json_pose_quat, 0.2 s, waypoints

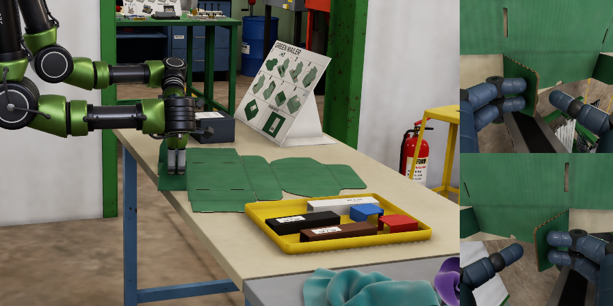R 467 -67 863, 6 49 -87, -11 -86 -50, 25, tips 0 -23 129, 12 19 131, -12 19 131. L 490 131 864, -7 -50 -87, -10 -86 50, 24, tips 0 22 130, 12 -19 131, -12 -19 131. Base. Camera 204 -1837 1384, 21 94 -26, 98 -21 3
{"right": {"position": [0.467, -0.067, 0.863], "rotation": [0.257, -0.964, 0.060, -0.013], "gripper": 0.025, "thumb": [0.000, -0.023, 0.129], "index": [0.012, 0.019, 0.131], "middle": [-0.012, 0.019, 0.131]}, "left": {"position": [0.490, 0.131, 0.864], "rotation": [0.258, 0.964, -0.058, -0.019], "gripper": 0.024, "thumb": [0.000, 0.022, 0.130], "index": [0.012, -0.019, 0.131], "middle": [-0.012, -0.019, 0.131]}, "base": [0.000, 0.000, 0.000]}

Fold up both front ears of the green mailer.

{"right": {"position": [0.470, -0.047, 0.853], "rotation": [0.262, -0.963, 0.061, -0.013], "gripper": 0.028, "thumb": [0.000, -0.023, 0.130], "index": [0.012, 0.021, 0.132], "middle": [-0.012, 0.023, 0.132]}, "left": {"position": [0.487, 0.110, 0.853], "rotation": [0.260, 0.964, -0.058, -0.018], "gripper": 0.027, "index": [0.012, -0.022, 0.130], "middle": [-0.012, -0.022, 0.131]}}
